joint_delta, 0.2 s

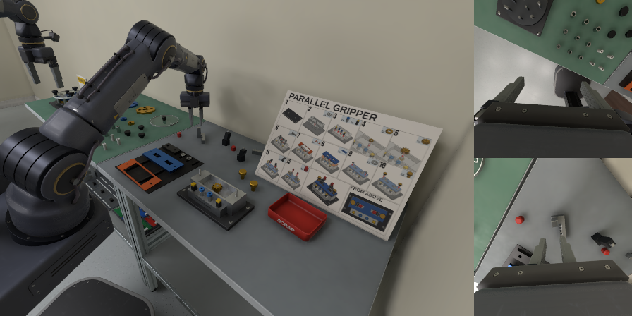R joints -1 57 4 54 -24 73 -12, 634 -202 85, -1 0 -100, 39 -92 -1, 26. L joints -1 12 -3 94 -20 74 3, 435 297 230, 0 0 -100, 0 -100 0, 110. Torso joints 527. Base. Camera -172 -666 494, 80 28 -53, 35 -94 4

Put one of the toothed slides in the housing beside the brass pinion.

R500555504411497526464500 L500499500501500500500500 B500500500
